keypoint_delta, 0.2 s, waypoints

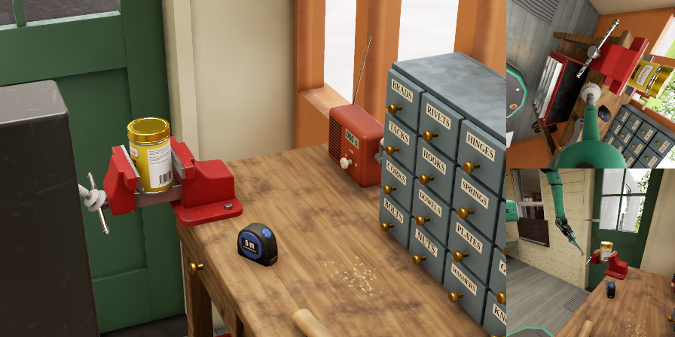R -302 748 1276, 57 76 32, 43 -61 66, 40. Camera 1706, -1 47 88, 100 2 0

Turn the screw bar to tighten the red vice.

R519522512508497494507497494
